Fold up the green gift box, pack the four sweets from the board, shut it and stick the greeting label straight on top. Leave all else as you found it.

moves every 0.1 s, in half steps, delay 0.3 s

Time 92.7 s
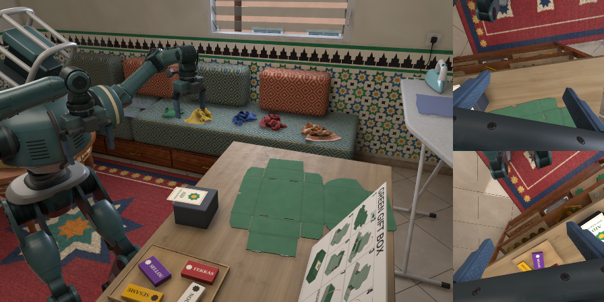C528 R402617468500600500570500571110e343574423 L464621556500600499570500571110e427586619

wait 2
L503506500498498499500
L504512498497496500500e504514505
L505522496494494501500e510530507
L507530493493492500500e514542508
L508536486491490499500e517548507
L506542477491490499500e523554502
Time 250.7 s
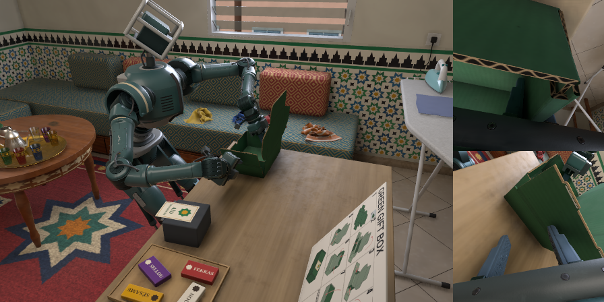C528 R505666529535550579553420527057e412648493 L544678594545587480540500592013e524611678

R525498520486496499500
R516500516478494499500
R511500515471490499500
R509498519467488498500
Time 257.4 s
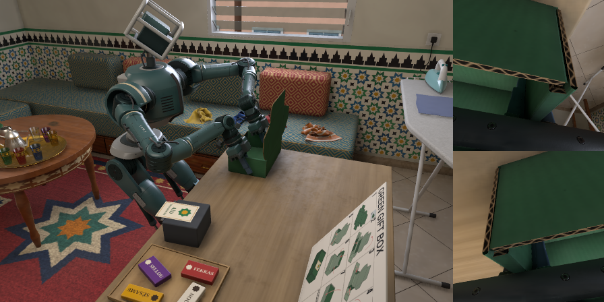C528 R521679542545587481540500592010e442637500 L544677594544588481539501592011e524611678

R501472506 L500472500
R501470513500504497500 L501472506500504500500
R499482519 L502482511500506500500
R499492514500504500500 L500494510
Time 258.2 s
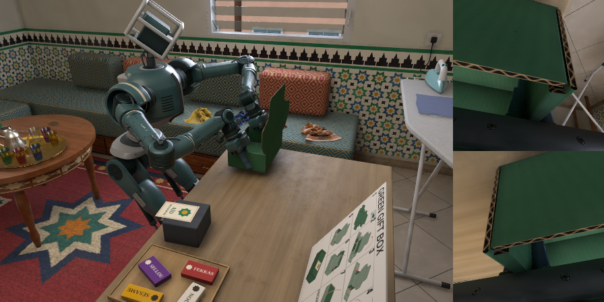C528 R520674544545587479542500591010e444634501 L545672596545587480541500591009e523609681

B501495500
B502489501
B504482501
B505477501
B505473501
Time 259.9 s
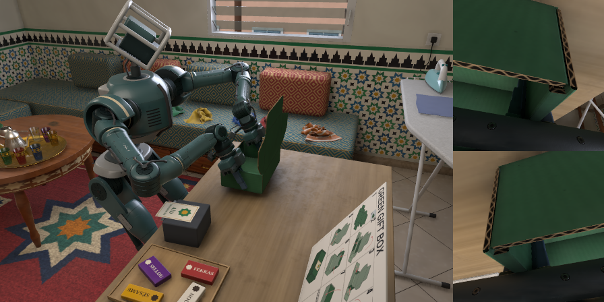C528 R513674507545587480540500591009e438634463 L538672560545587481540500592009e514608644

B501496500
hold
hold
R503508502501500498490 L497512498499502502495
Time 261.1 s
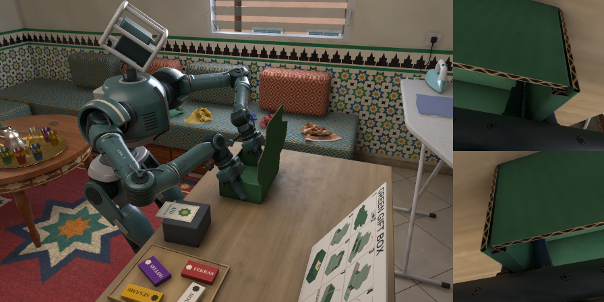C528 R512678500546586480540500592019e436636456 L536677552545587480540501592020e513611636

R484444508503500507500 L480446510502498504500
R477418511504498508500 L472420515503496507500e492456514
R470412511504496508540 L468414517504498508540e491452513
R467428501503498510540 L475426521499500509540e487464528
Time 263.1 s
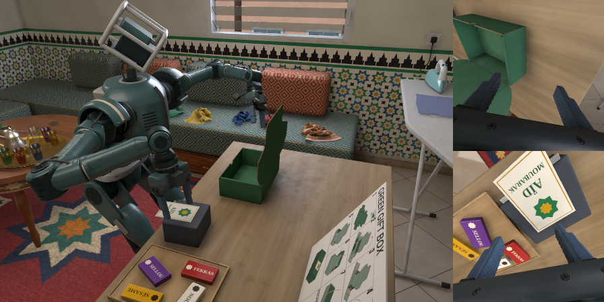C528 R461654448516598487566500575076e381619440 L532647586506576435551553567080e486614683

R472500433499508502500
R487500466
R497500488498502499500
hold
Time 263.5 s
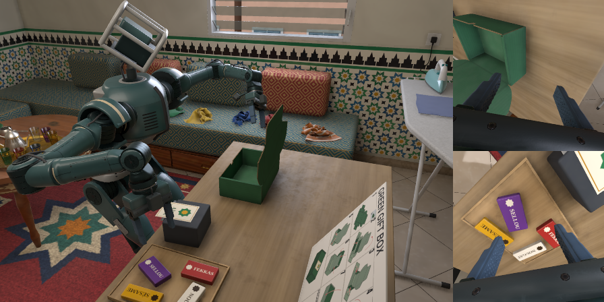C528 R451653423515598485574499567076e370615443 L532647586506576435551553567080e486614683

hold
R497524500
R494550501
R493570500500500503500
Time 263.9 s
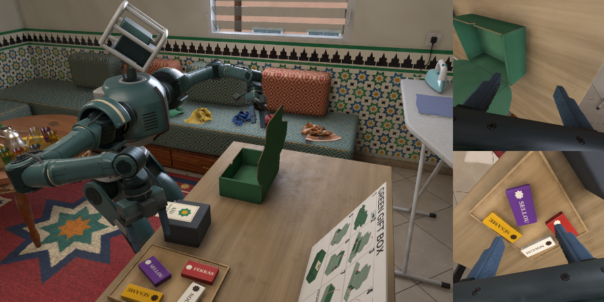C528 R449653419515598484575499566076e369615443 L532648586506576435551553567080e486614683

R494576498
R494572498
R496562499
R499550502
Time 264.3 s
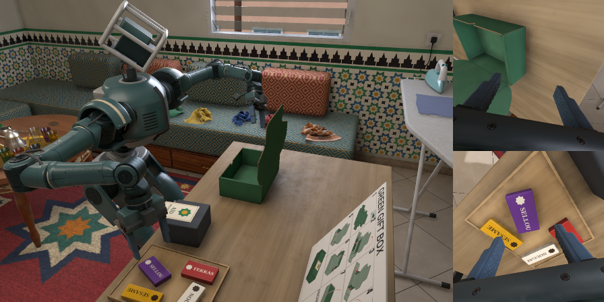C528 R448662419514598484575500566076e367615444 L532647586506576435551553567080e486614683

R500542500
R500524500
R500508500
hold
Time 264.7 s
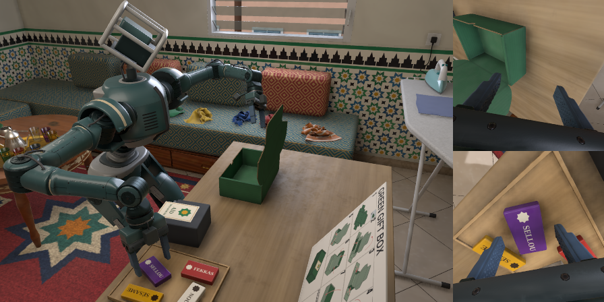C528 R447676419513598484575500566076e367615444 L532647586506576435551553567080e486614683

R500500500500502500497
hold
R500500500500500500497
hold
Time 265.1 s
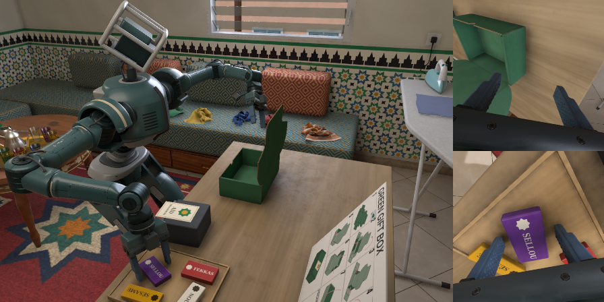C528 R447679419514598484575500566076e367616444 L532648586506576435551553567080e486614683

R500500500500500500497
hold
R500500500500500500497
hold
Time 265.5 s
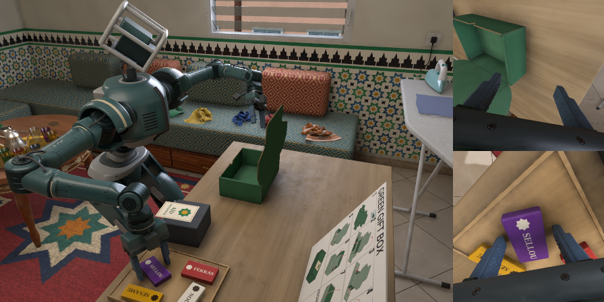C528 R447679419513598484576500566071e367616444 L532648586506576435551553567080e486614683

R500500500500500500497
hold
R500500500500500500497
hold
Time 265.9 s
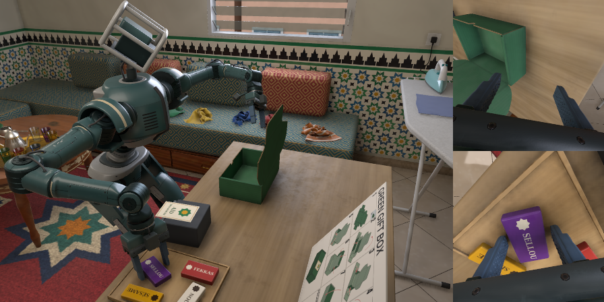C528 R447679419513598484576500565062e367616444 L532648586506576435551553567080e486614683

R500500500500500500497
hold
R500500500500500500497
hold
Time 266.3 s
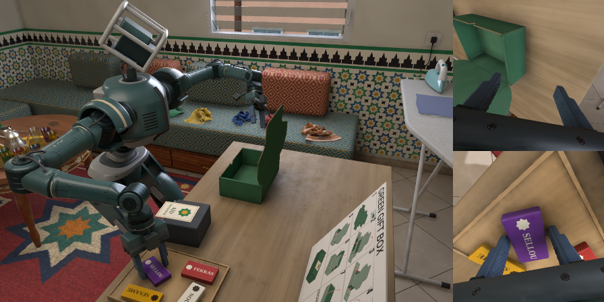C528 R447679419513598484576500565056e367616444 L532648586506576435551553567080e486614683

R500500500500500500497
hold
R500500500500500500497
hold
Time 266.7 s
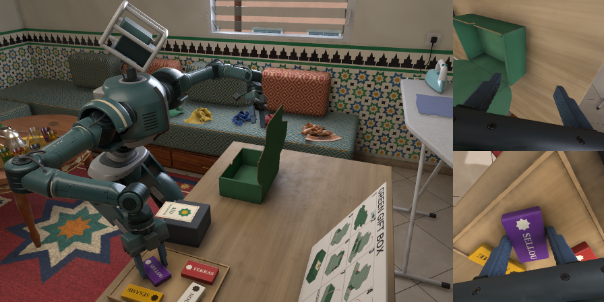C528 R447679419513598484576500565050e367616444 L532648586506576435551553567080e486614683

R500500500500500500497
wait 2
R500470500
R502440501
R504426508500498500500
R507430517
R514442532501496498500
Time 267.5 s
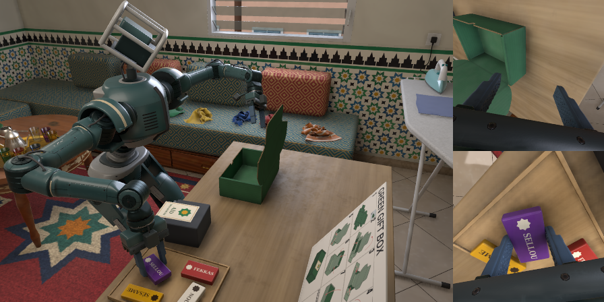C528 R447675419513598484576500565049e367615444 L532648586506576435551553567080e486614683

R519456548501494498500
R529474573500492500500
R538484594500490500500
R548488611500488500500
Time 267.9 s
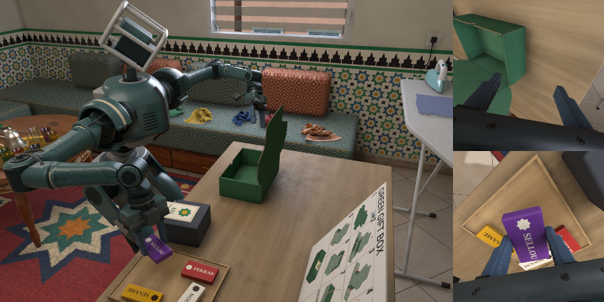C528 R449662424514598485574500567049e367615444 L532648586506576435551553567080e486614683

R553488622500488500500e572520483
R552488626502488501500e589518485
R553488629502486501500e601518489
R555490626500486500500
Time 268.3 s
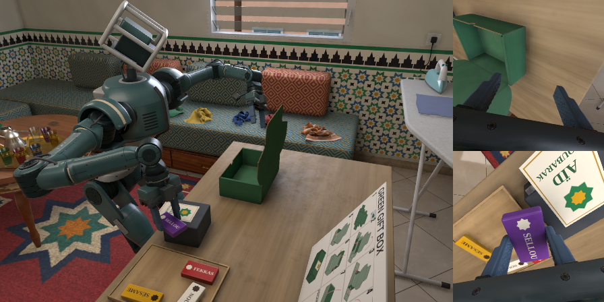C528 R458658444515598485569500573049e374618442 L532647586506576435551553567080e486614683

R558490625500486500500
R566492621502486501500e632508519
R576494614503486500500e629482529
R586496606501488498500e626466541 Le498498499
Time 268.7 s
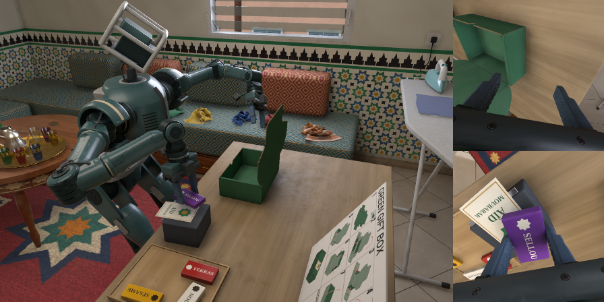C528 R469655471517598487562500579049e395622439 L532648586506576435551553567080e486614683

R591498603500488500500e623474552
R592496601501486498500e615468563
R594498602501486498500e607470574
R596496603501486498500
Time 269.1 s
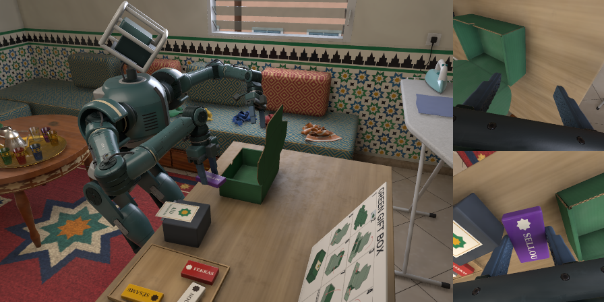C528 R485654494517598489554500584049e424620445 L532647586506576435551553567080e486614683

R594500599500486500500
R587500592501486498500
R576504582501488498500
R564516566501492498500
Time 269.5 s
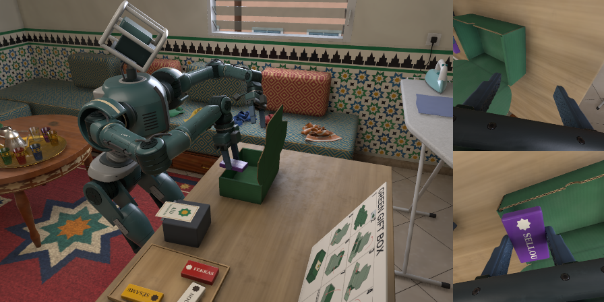C528 R505654516518598490546501589049e447614461 L532648586506576435551553567080e486613683

R553532550501494498500
R540556536
R533572529
R523578519
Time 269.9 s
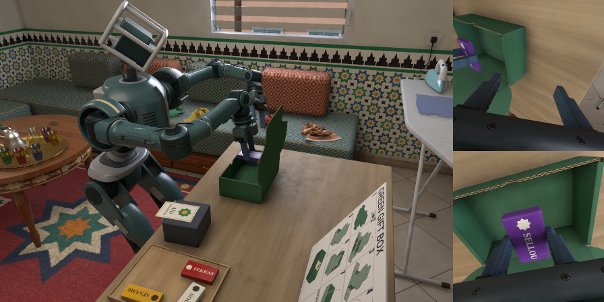C528 R520656532519598491539501592049e461613479 L532648586506576435551553567080e486613683

R515574511
R508566503
R502554501
R500532500
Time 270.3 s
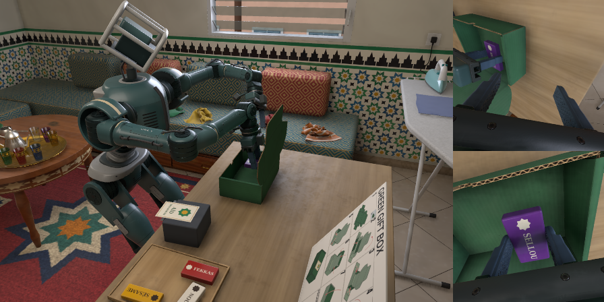C528 R526670537519598492538500592049e465619486 L532648586506576435551553567080e486613683

R500512500500500500514
hold
hold
hold
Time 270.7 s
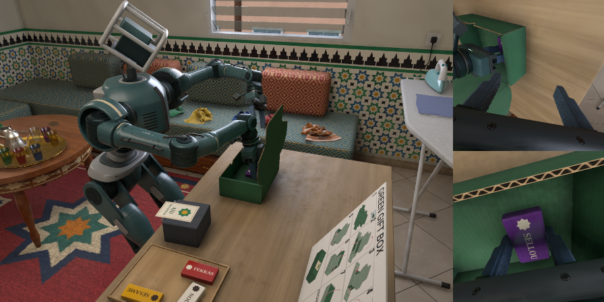C528 R526680538519598492538500592049e464625487 L532648586506576435551553567080e486613683

hold
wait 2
R498470499502500501500
R494438498502500504500
R491414499503500507500
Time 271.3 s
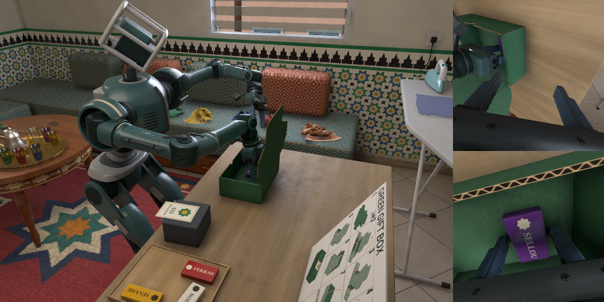C528 R526680538519598492538500592063e465625487 L532648586506576435551553567080e486613683

R490408497504500508497
R488422489
R485442477
R479468460498500499500
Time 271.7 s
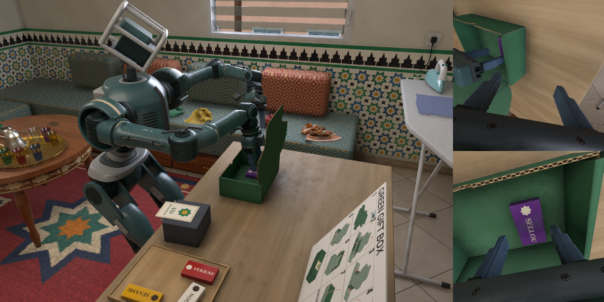C528 R525667537516599494538500592063e465619487 L532647586506576435551553567080e486613683

R473482441496500495500
R463492414495498489500e452510419
R455496391493498485500e432510402
R450500378494500484500
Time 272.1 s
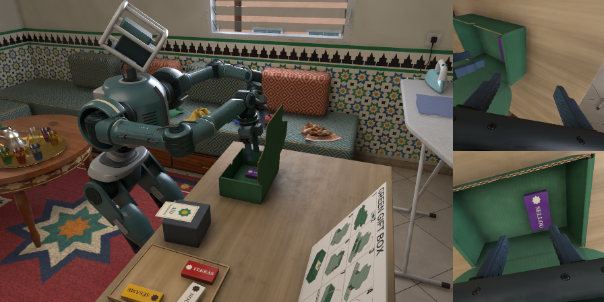C528 R521656531516599494538500592060e463613482 L532648586506576435551553567080e486613683

R447500375494500484500
R447498375492500484500
R446498373492500484500
R447498375493500485500
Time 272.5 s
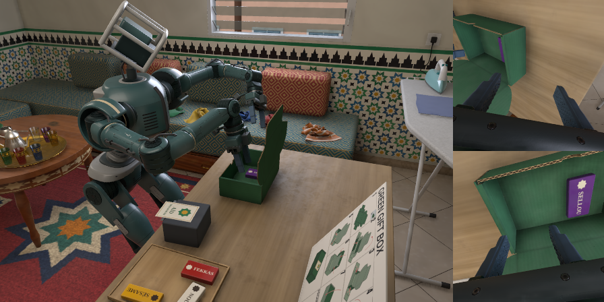C528 R512655509526596490537499593060e449615463 L532648586506576435551553567080e486613683

R445498374493500485500
R446498373494500488500
R446498373496498492500
R449496372
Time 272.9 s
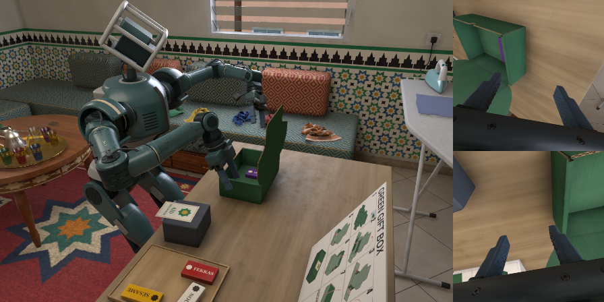C528 R500655482538592486537499593060e425616446 L532647586506576435551553567080e486613683

R448496374
R448496374
R448496377
R450496378
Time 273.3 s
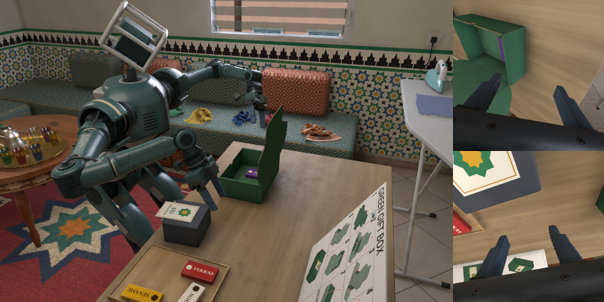C528 R489654456543589484536500593060e399617439 L532647586506576435551553567080e486613683

R453498385
R462498409
R473498434
R487498466
